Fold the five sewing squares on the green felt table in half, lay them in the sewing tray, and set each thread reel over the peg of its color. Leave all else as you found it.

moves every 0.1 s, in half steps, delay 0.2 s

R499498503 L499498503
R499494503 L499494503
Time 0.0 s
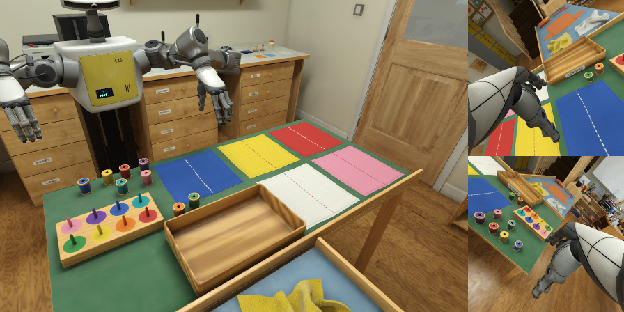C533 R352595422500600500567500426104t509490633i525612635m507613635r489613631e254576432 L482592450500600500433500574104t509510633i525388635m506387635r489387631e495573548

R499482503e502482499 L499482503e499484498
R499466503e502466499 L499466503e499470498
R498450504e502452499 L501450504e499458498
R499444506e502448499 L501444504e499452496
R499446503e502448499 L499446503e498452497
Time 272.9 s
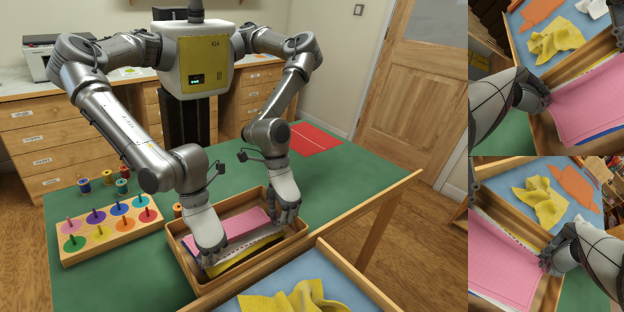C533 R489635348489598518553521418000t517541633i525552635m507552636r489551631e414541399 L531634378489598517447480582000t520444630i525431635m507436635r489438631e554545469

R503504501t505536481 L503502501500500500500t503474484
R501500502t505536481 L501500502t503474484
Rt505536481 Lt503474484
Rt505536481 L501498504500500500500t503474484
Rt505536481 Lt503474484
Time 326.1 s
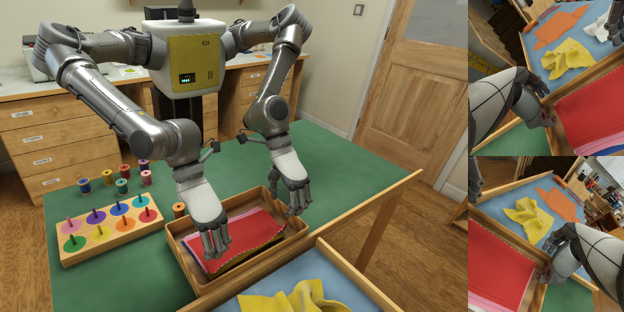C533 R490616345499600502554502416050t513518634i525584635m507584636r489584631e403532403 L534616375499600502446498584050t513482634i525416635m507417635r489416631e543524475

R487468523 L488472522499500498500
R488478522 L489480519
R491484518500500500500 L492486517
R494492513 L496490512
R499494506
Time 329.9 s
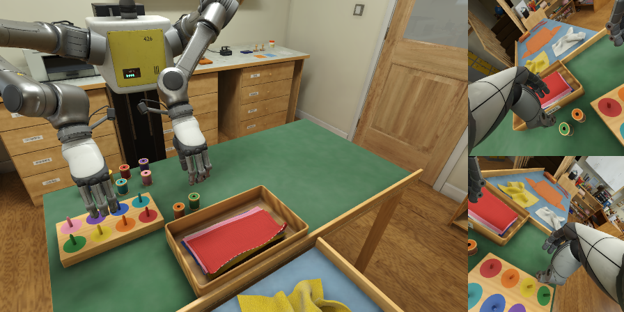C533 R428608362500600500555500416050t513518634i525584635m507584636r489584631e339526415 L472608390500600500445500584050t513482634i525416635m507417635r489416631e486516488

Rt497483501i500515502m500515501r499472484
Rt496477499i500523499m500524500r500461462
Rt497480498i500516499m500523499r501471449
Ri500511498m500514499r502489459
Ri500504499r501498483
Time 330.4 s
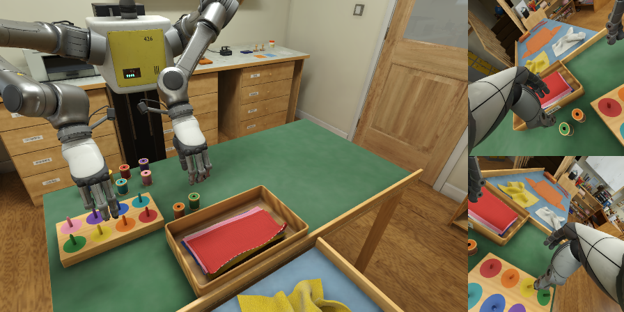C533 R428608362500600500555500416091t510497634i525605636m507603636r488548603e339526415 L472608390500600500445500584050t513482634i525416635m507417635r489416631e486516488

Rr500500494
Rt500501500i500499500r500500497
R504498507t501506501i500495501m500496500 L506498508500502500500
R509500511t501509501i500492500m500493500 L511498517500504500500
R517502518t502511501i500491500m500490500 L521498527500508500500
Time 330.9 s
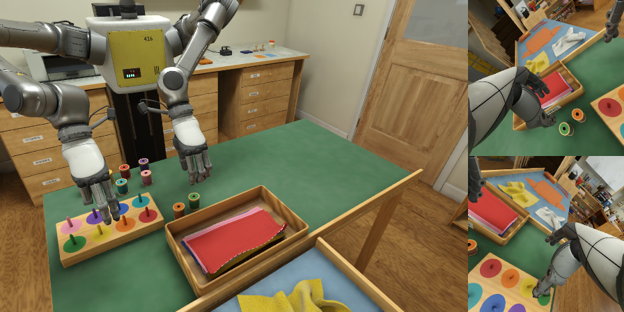C533 R428608362500600500555500416104t509491633i525610635m507612635r489543572e339526415 L472608391500600500445500584050t513482634i525416635m507417635r489416631e486516488

R523504523t502511500i500491500m500490500 L531496535500512500500
R531504528t502510500i500490500m500489500 L537496545500516500500
R536506532t502509500i500489500m500489500 L542496552498518501500e552486538
R537508533t502510500i500490500m500489500 L544496555498518501500
R536508536t501509500i501491500m500489500 L545496557501518502500
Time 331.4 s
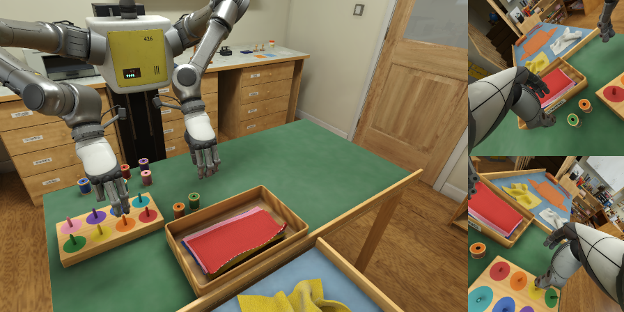C533 R434609366501600500555500416072t512507634i525595636m507597635r489543571e343526415 L479608399500600500454500589050t513482634i525416635m507417635r489416631e495513494

R535508534t500503500i500496500m500495500 L545496557503518501500
R537508533t500502500i500497500m500496500 L545496557501520502500
R537510533t500503500i500497500 L547496555500520500500e549496552
R538508535t501514498i500492499m500493498r500501498 L547496555500518500500e543494550
R536508536498500501500t500501500i500499500m500499500r500501500 L545496557500518500500
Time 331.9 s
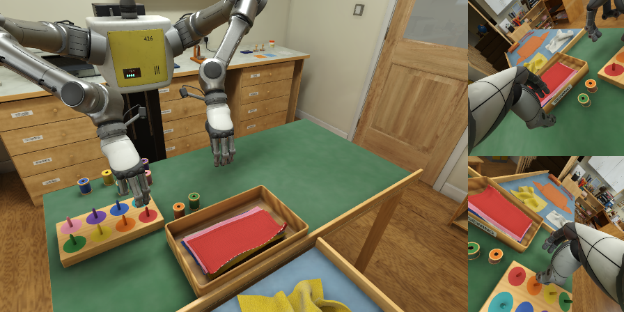C533 R443612374501600500554500416053t513516634i525585636m507585636r489543571e351525414 L491607412500600500470500595050t513482634i525416635m507417635r489416631e510510508

R537508538i500502500r500500501 L543496558501520502500e548508557
R539512537 L543496558501522502500e544508559
R542514537 L539496558501522502500e535502556
R541516540 L537496559500522500500e532502555
R542518542 L534496562500524500500e532504558
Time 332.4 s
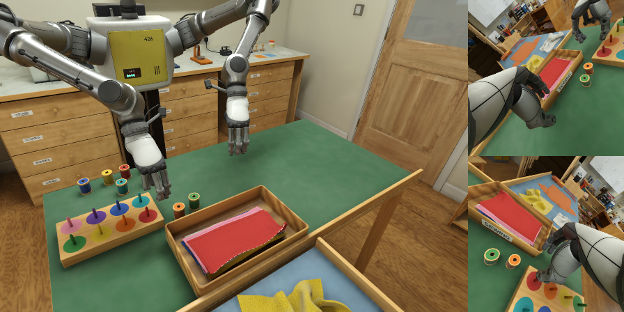C533 R454616383500600500554500416049t513518634i526583635m507583635r489544572e360526415 L503606427500600499488501599050t513482634i525416635m507417635r489416631e523510524

R543520543 L532496563501524502500e530506559
R543520543 L534496562503524501500e523502557
R542522542 L534498562502524499500e517496554
R539526541 L531496561500524500500e511490548
R533532536 L526496557500522500500e506490542
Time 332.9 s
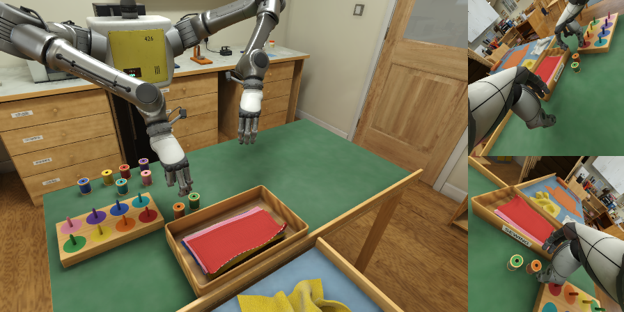C533 R465621394500600500554500416049t513518634i526584635m507583635r489543572e373528416 L512605443500600500510500599050t513482634i525416635m507417635r489416631e532511542

R527538526 L521498549503520501500e504494531
R516536516 L514500536503516501500e504502521
R508528509 L506498523502512499500e506508513
R502518506 L499498513e506510506
L497498507502502499500
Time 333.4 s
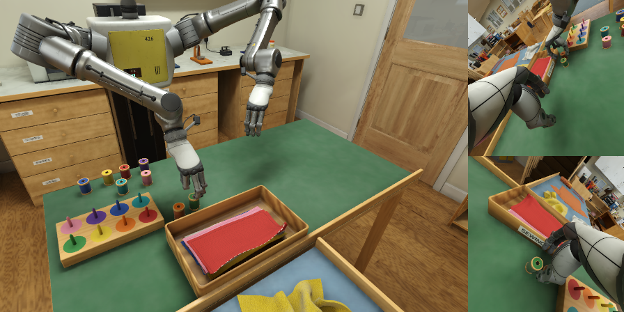C533 R473631401500600500554500416049t513518634i526584635m507583635r489543572e384534418 L519605455500600499529501596050t513482634i525416635m507417635r489416631e535511556

hold
hold
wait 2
R497498499 L496498501
R494498499 L494498499
hold
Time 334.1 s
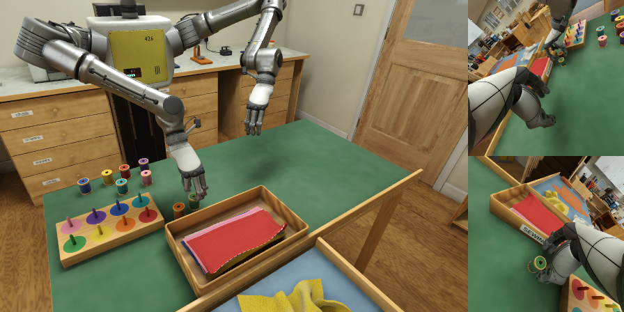C533 R473632401500600500554500416049t513518634i526584635m507583635r489543572e385535418 L519605456500600500530500595050t513482634i525416635m507417635r489416631e536511556

hold
hold
R496502501
R496506501
R496512501500502500500
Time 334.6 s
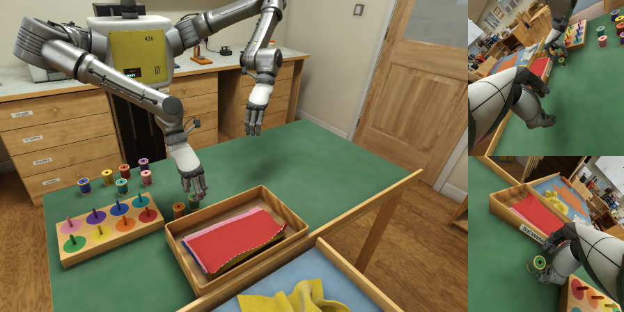C533 R473632401500600500554500416049t513518634i526584635m507583635r489543572e384535418 L519605456500600500530500596050t513482634i525416635m507417635r489416631e535511556

R496518501
R496522501
R496524501
R497524499
R497520499
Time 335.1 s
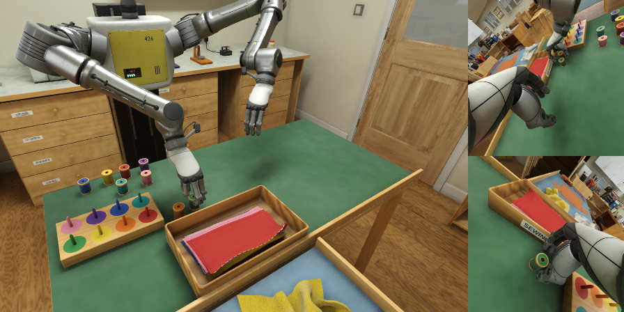C533 R472636401500600500554500416049t513518634i526584635m507583635r489543572e385537418 L519605456500600500530500596050t513482634i525416635m507417635r489416631e535511556

R496514501
R497510502 L496498501
hold
hold
hold
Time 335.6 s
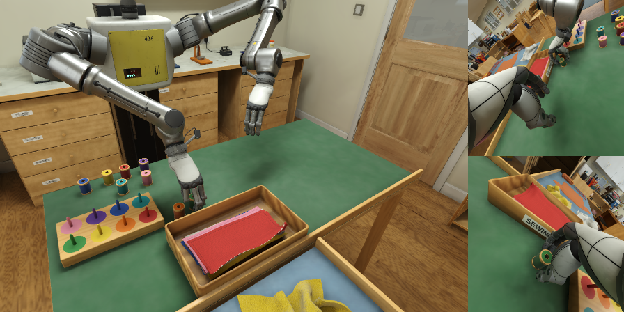C533 R472641401500600500554500416049t513518634i526584635m507583635r489543572e386541418 L519605456500600500530500596050t513482634i525416635m507417635r489416631e535511556

Rt501504500i500496500m500496500
Rt501505500i500495500m500495500
Rt501505500i500495500m500495500
Rt501504500i500495500m500495500
Rt501504500i500495500m500495500
Rt501504500i500495500m500495500
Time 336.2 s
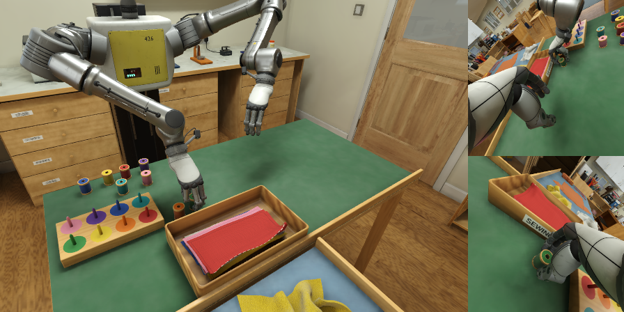C533 R472641401500600500554500416039t514523634i526578635m507578635r489543572e386541418 L519605455500600500530500596050t513482634i525416635m507417635r489416631e535511556

Rt501504500i500495500m500495500
Rt501504500i500495500m500495500
Rt500499500i500499500m500494500
Rt500504499i500498499m500498499r500500499
Rt501511498i499495499m500497498r500500497
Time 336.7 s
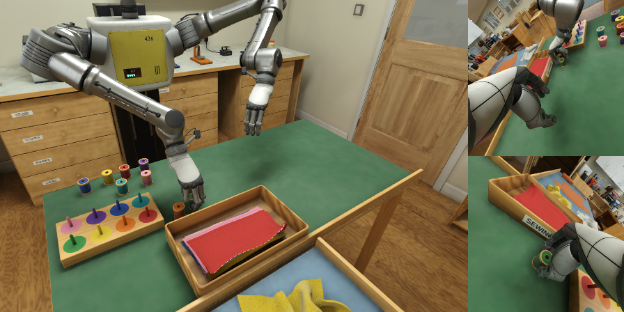C533 R472641401500600500554500416029t515527634i526572636m507571636r489543572e386541418 L519605455500600500530500596050t513482634i525416635m507417635r489416631e535511556

Rt502517496i499493498m500496497
Rt501515496m500495498r500500497
Rt501515496i499490498m500493498r500500497
Rt501515496r500500497
Rt501515496i498489497r500500497
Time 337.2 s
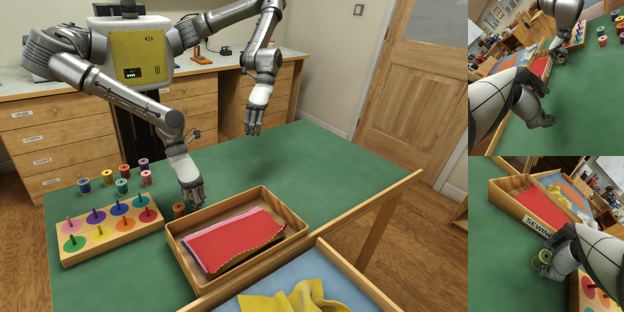C533 R472641401500600500554500416025t515529634i526572636m507570635r489544568e386541418 L519605455500600500530500596050t513482634i525416635m507417635r489416631e535511556

Rt501515496r500500497
Rt501516496r500501497
Rt501516496r500501497
R498494501t501517496
R498484501t501517496r500501498
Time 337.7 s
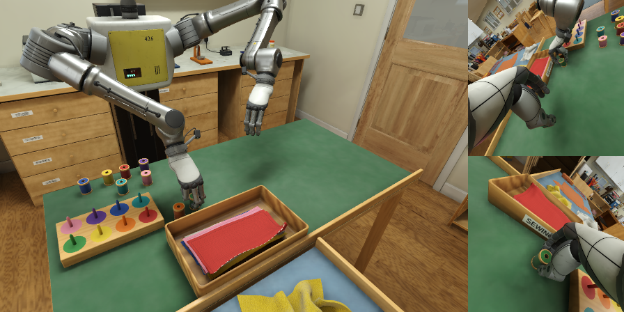C533 R472641401500600500554500416025t515529634i526571636m507569635r489544563e386541418 L519605455500600500530500596050t513482634i525416635m507417635r489416631e535511556

R497472499t501517495e497480502
R496460501502500499500t501517495r500502499
R494448499t501517495
R491440497t501517496
R483438492t501517496
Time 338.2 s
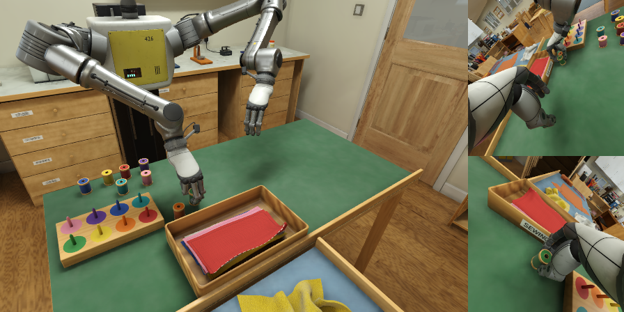C533 R472635401500600500554500416025t515529634i526572636m507569635r489546560e385537418 L519605456500600500530500596050t513482634i525416635m507417635r489416631e535511556

R478440488t501517496
R472444483t501517495
R462456479t501517495
R452470472t501517495
R447484468t501517495
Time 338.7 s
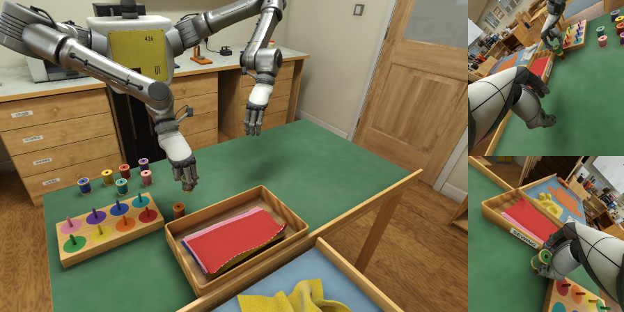C533 R467620397500600500554500416025t515529634i526572636m507569635r489547560e377528418 L519605456500600500530500596050t513482634i525416635m507417635r489416631e535511556

R443494466t501517495
R442498467t501517495
R443500468t501517496
R445500467t501517496
R443500466t501517496i498489497
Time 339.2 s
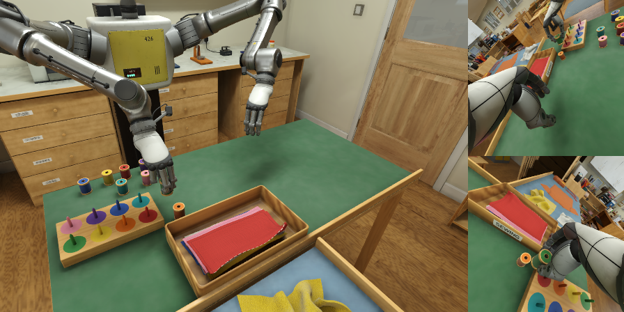C533 R454617389500600500554500416025t515529634i526572636m507569635r489547560e364525415 L519605455500600500530500596050t513482634i525416635m507417635r489416631e535511556

R443498466t501517495e457502497
R445498467t501517495e458500499
R446498469t501517495e460500501
R445500467t500517495e460504501
R443498466t500517495e457510500
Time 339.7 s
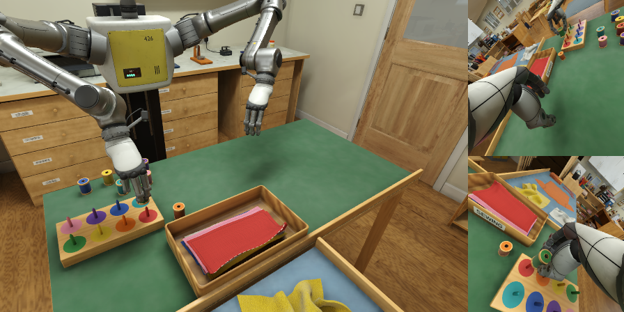C533 R439617380500600500554500416025t515529634i526572636m507569635r489547560e351525415 L518605455500600500530500596050t513482634i525416635m507417635r489416631e535511556

R445498467t500517495e460510501
R445498467t500517495
R445498467t500517495
R445498467t500517495m500495498
R445498467t500517495
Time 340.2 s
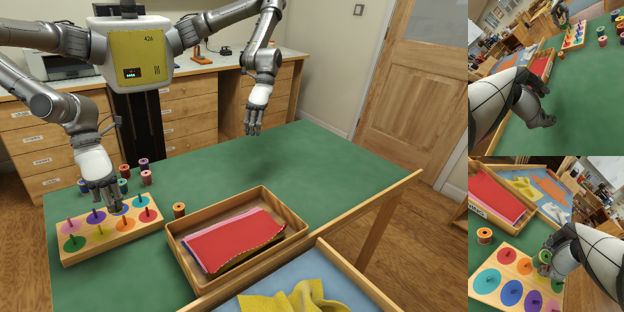C533 R425618370500600500554500416025t515529634i526572636m507569635r489547560e339526415 L518605455500600500530500596050t513482634i525416635m507417635r489416631e535511556

R445498467t500517495
R445500467t500517495
R445502467t500516495
R451508473t500516495
R457514476t500517496
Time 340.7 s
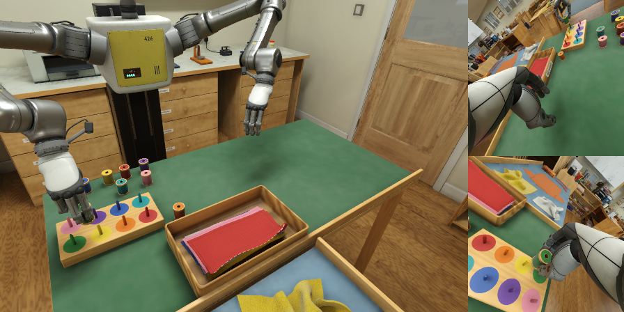C533 R411618361500600501554500416025t515529634i526572636m507569635r489547560e327528417 L518605455500600500530500596050t513482634i525416635m507417635r489416631e535511556

R469520482t500517496
R481520489t500517496
R491514497t500517495 L499500503
Rt500517495
Rt500517495
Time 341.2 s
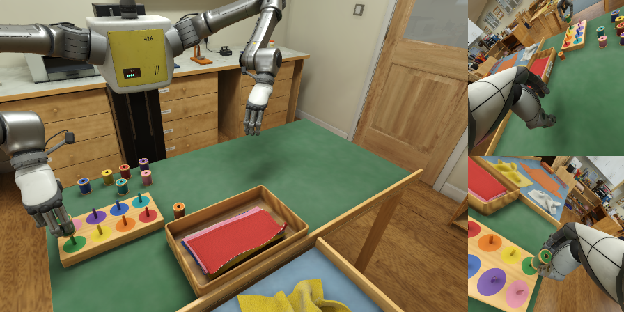C533 R402622356500600501554500416025t515529634i526572636m507569635r489547560e322532418 L518605455500600500530500596050t513482634i525416635m507417635r489416631e535511556

Rt500517496
Rt500516496
Rt500516496
Rt500517495
Rt500517495
Rt500517495
R501498504t500517496
Rt500517496
R502498503t499517496
Rt499517495
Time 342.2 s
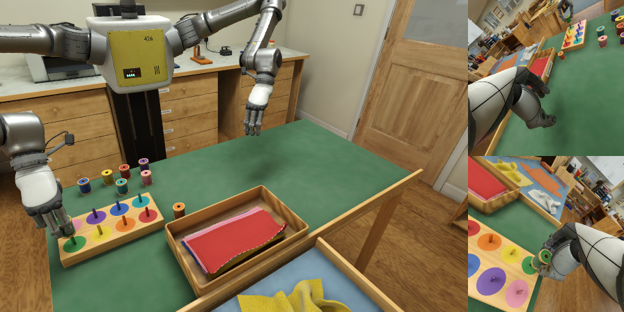C533 R402623356500600500554500416025t515529634i526572636m507569635r489547560e322533417 L518605455500600500530500596050t513482634i525416635m507417635r489416631e535511556

Rt499517495
Rt499517495
Rt499517495
R504498502t499517495
R504500502498498501500t499517495m500495499
R504502502t499517495
R501504502500500500500t499517495
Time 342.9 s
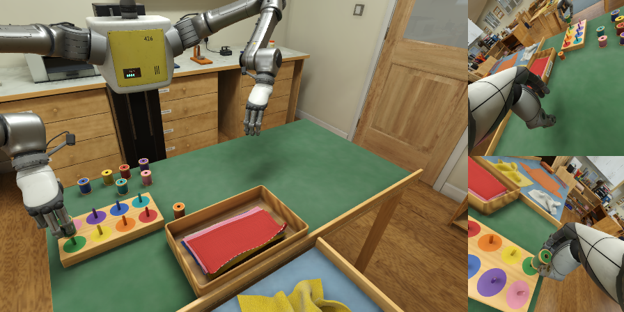C533 R403623356500600500554500416025t515529634i526572636m507569635r489547560e322533417 L518605455500600500530500596050t513482634i525416635m507417635r489416631e535511556

R501506502t499516495
R499508503t499516495m500495498e512500497
R499508503t499516496e512500497
R499506503t499516496e509506496
R499508503t499517496
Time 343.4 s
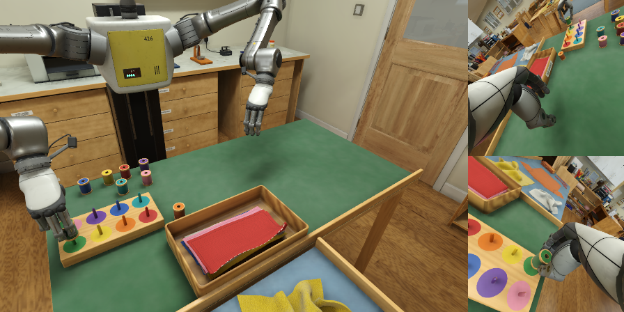C533 R403625356500600500554500416025t515529634i526572636m507569635r489547560e324533417 L518605455500600500530500596050t513482634i525416635m507417635r489416631e535511556

R499508503t499517495
R499510503t499517495
R499510503t499517495
R499508503t499516495
R499508503t499516495
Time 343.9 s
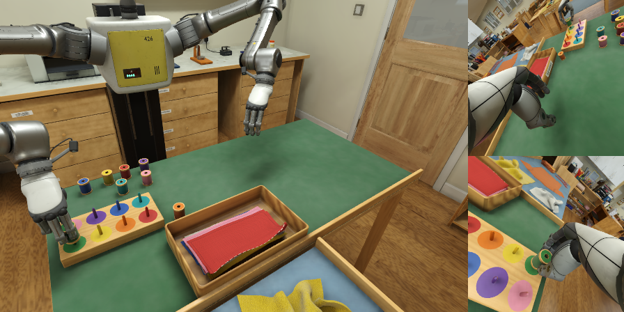C533 R403628356500600500554500416025t515529634i526572636m507569635r489547560e325534416 L518605455500600500530500596050t513482634i525416635m507417635r489416631e535511556

R499508503t499516496
R499508503t499516496
R501508502t499516496
R499508503t499517495
R499508503t499517495
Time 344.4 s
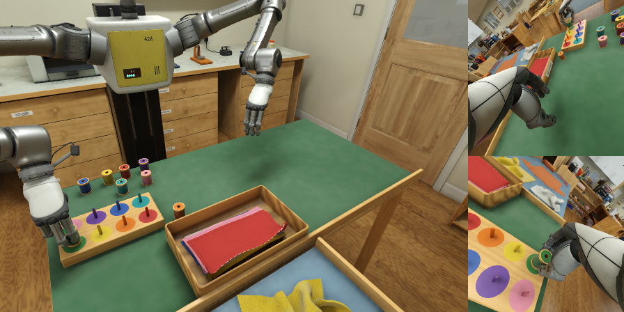C533 R403631356500600500554500416025t515529634i526572636m507569635r489547560e325535416 L518605455500600500530500596050t513482634i525416635m507417635r489416631e535511556

R499508503t499517496
R499508503t499516496
Rt499517496
R499504503t499517495
Rt499517495i499489497
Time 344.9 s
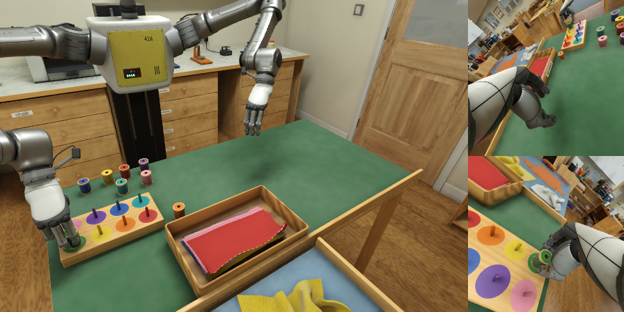C533 R403633356500600500554500416025t515529634i526571635m507568635r489547560e326537416 L518605455500600500530500596050t513482634i525416635m507417635r489416631e535511556

Rt499517495
Rt498517495
Rt498517496
R499498503500500500500t498517496
Rt498517496m500496499
Rt499517495
Rt499517495
R499498503t499517495
Rt499517495
Rt499517495
Rt499517495
Rt499516496i498490497
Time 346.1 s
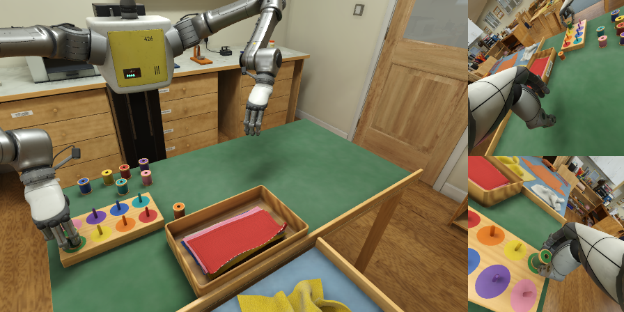C533 R403633356500600500554500416025t515529634i527571636m507569635r489547560e326537416 L518605455500600500530500596050t513482634i525416635m507417635r489416631e535511556

Rt499508498i499495499m500498499
Rt500499500i500499500m500499500
Ri500501500m500501500
hold
Rt500500499i500501500m500502500
Rt500499500i500502500m500502500
Rt499495500i500506500m500506500r500499501
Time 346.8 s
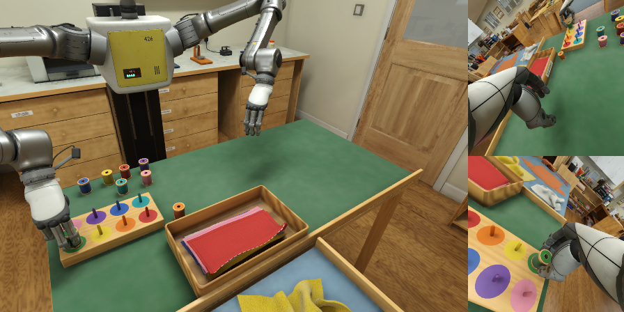C533 R403633356500600500554500416029t515527634i527573636m507570636r489547560e326537416 L518605455500600500530500596050t513482634i525416635m507417635r489416631e535511556

Rt499492500i499508500m500510500r500498505
Rt499495500i499506500r500499506
Ri499502500r500499506
Rr500499505
Rr500498504
Rr500499503
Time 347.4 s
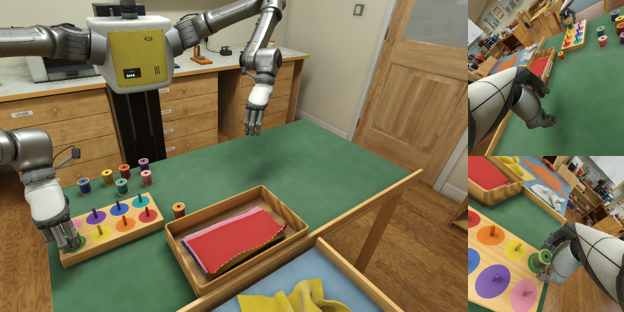C533 R403633356500600500554500416044t514520634i526581636m507581636r489545566e326537416 L518605455500600500530500596050t513482634i525416635m507417635r489416631e535511556

hold
hold
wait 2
R499492503
R499482503
R499468506
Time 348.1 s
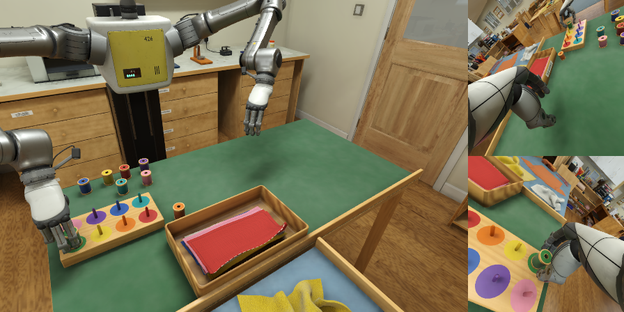C533 R403633356500600500554500416044t514520634i526581636m507581636r489543571e326537416 L518605455500600500530500596050t513482634i525416635m507417635r489416631e535511556

R496458512
R492456527
R486462543
R479476555
R478488560
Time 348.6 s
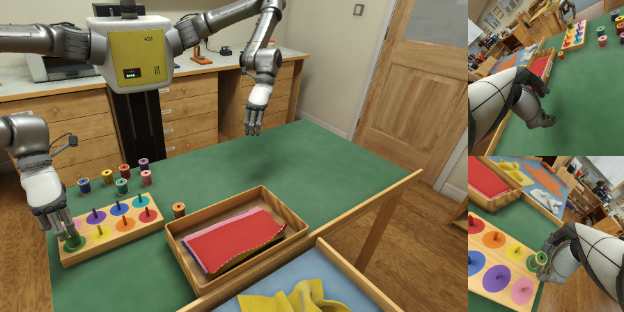C533 R402624359500600500554500416044t514520634i526581636m507581636r489543571e322532417 L518605455500600500530500596050t513482634i525416635m507417635r489416631e535511556

R477496563
R477500563
R477502563501500502500e476488514
R477500563e480488513
R477500563
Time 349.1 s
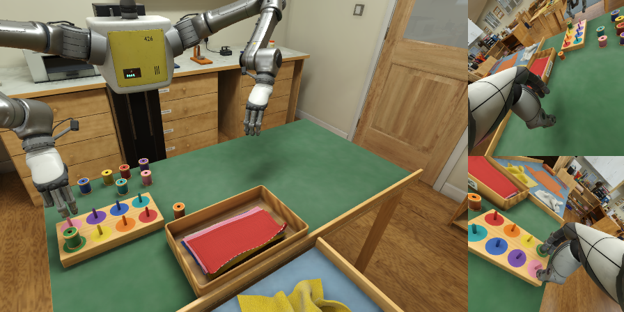C533 R396622374501600500554499416044t514520634i526581636m507581636r489543571e313527422 L518605455500600500530500596050t513482634i525416635m507417635r489416631e535511556

R477500563
R477500563
R477500563
R477500563
R477502563
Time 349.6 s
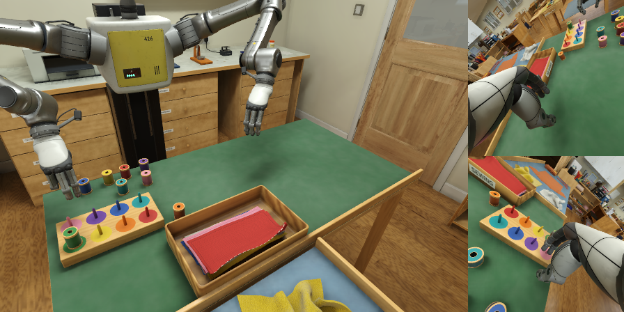C533 R390622392500600500554499416044t514520634i526581636m507581636r489543571e303525428 L518605455500600500530500596050t513482634i525416635m507417635r489416631e535511556

R478504560
R478508560
R479516559
R479526555
R484530544e506508494
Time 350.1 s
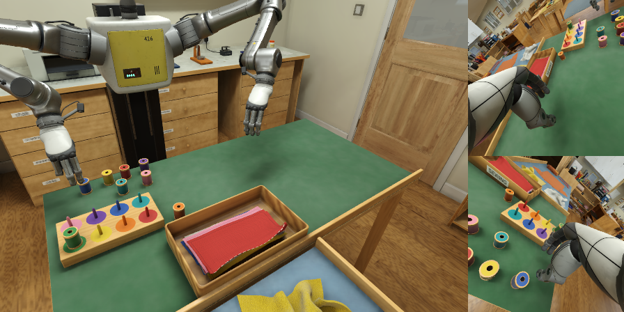C533 R384624406500600500554500416044t514520634i526581636m507581636r489543571e297526432 L518605455500600500530500596050t513482634i525416635m507417635r489416631e535511556

R488530537
R494526523
R496522512
R497512507
hold
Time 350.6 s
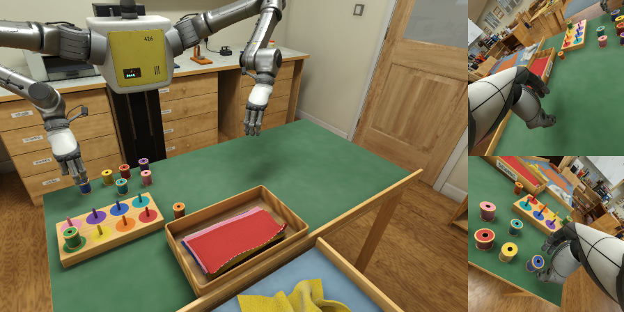C533 R381632415500600500554500416044t514520634i526581636m507581636r489543571e297528431 L518605455500600500530500596050t513482634i525416635m507417635r489416631e535511556

hold
hold
R500502500
R502506499
R503512501
R501516502498500501500
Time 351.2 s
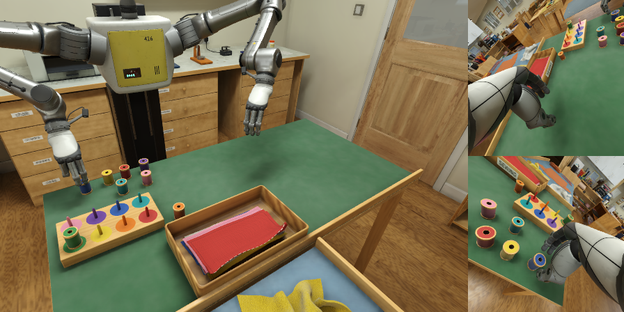C533 R381633415500600500554500416044t514520634i526581636m507581636r489543571e297529431 L518605455500600500530500596050t513482634i525416635m507417635r489416631e535511556

R500518500
R500520500
R499520503
R499518503
R499512503
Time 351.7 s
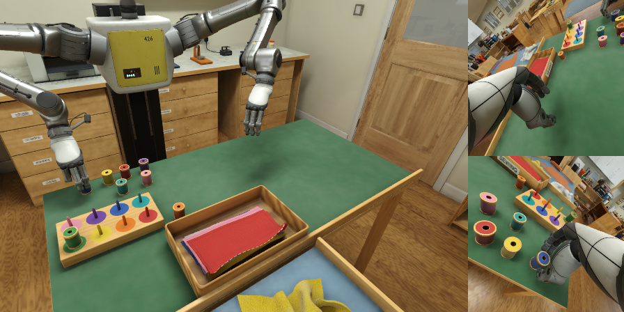C533 R381639415499600500554500416044t514520634i526581636m507581636r489543571e300533428 L518605455500600500530500596050t513482634i525416635m507417635r489416631e535511556

R498508501
hold
R499500503
hold
hold
